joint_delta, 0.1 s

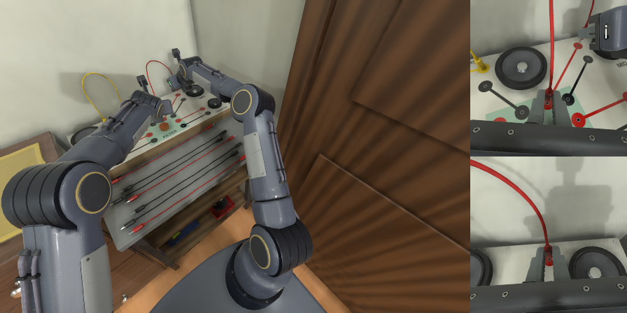R joints 14 53 21 42 -33 37 -5, 806 -324 92, 76 4 -64, 6 -100 0, 11. L joints -42 63 -11 52 -31 31 32, 683 -190 91, 71 -29 -65, -37 -93 1, 11. Torso joints 295. Base. Camera 34 -49 544, 50 -39 -77, -62 -79 0

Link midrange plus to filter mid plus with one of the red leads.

R500502498503499494501489 L498504495500498496505489 B500500500
